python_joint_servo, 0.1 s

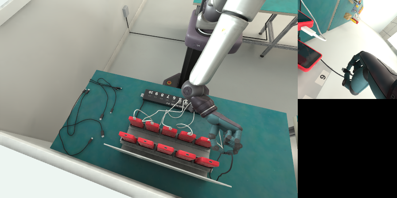R joints -10 46 -19 99 -54 -71 -50, 697 111 282, 98 16 -12, -16 99 -4, 2, tips 17 34 106, 18 57 109, 7 45 63, -10 43 56, -22 42 51. Torso joints 744. Base. Camera 793 -87 754, -42 -18 -89, -29 96 -6
arm.servo_j([-0.179, 0.811, -0.334, 1.727, -0.936, -1.240, -0.878])
arm.gripper.move(0.002)
arm.move_thumb(0.017, 0.034, 0.106)
arm.move_index(0.018, 0.057, 0.109)
arm.move_middle(0.007, 0.045, 0.063)
arm.move_ring(-0.010, 0.043, 0.056)
arm.move_little(-0.022, 0.042, 0.051)
torso.move(0.744)
base.move(0.000, 0.000, 0.000)

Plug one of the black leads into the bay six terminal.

arm.servo_j([-0.186, 0.883, -0.304, 1.706, -0.747, -1.245, -1.038])
arm.gripper.move(0.000)
arm.move_thumb(0.020, 0.054, 0.094)
arm.move_index(0.023, 0.038, 0.095)
arm.move_ring(-0.010, 0.044, 0.055)
